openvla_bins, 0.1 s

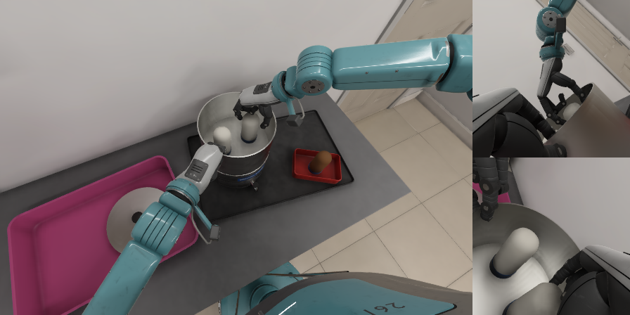R 42 -102 589, -2 44 90, -92 -37 16, 35, tips 15 12 124, 15 81 125, 6 43 74. L -38 -2 521, 22 -15 97, -32 92 21, 0, tips 16 -39 124, 16 -54 125, 7 -45 63. Base. Camera 707, 2 -44 -90

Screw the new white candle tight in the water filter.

128 128 128 129 119 109 74 128 128 128 128 128 128 128 128 128 128 128 128 128 128 128 0 128 128 128 128 128 128 128 128 128 128 128 128
